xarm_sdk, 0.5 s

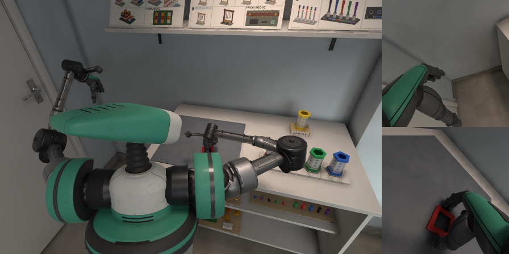R 513 -229 20, 0 0 -100, 100 -8 0, 70, tips 15 4 124, 24 89 125, 6 89 125, -10 40 66, -21 39 59. L 669 328 286, 0 0 -100, -100 0 0, 96, tips 15 12 123, 21 -106 124, 4 -106 125, -13 -107 122, -28 -104 102. Base. Camera -325 -173 784, 81 2 -59, -1 -100 -5
right.set_servo_cartesian([513.0, -229.0, 20.0, -180.0, -0.1, 85.5])
right.set_gripper_position(622)
right.move_thumb(15.1, 3.8, 124.1)
right.move_index(23.7, 89.3, 125.3)
right.move_middle(6.1, 88.7, 124.6)
right.move_ring(-10.0, 40.0, 66.0)
right.move_little(-21.1, 39.0, 59.4)
left.set_servo_cartesian([668.8, 327.6, 286.2, 179.9, 0.0, -90.1])
left.set_gripper_position(850)
left.move_thumb(15.1, 12.0, 123.1)
left.move_index(21.1, -105.7, 124.2)
left.move_middle(4.0, -106.2, 125.3)
left.move_ring(-12.5, -106.9, 121.6)
left.move_little(-28.1, -104.4, 102.2)
base.move(0.0, 0.0, 0.0)

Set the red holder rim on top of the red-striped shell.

right.set_servo_cartesian([512.3, -228.6, 17.6, -179.6, -0.1, 85.5])
right.set_gripper_position(411)
right.move_thumb(15.2, 12.7, 124.1)
right.move_index(23.6, 81.9, 125.3)
right.move_middle(6.0, 83.9, 125.6)
right.move_ring(-10.0, 40.0, 65.6)
right.move_little(-21.6, 38.7, 59.5)
left.set_servo_cartesian([669.2, 327.6, 285.6, 179.9, 0.0, -90.1])
base.move(-0.1, 0.0, 0.0)
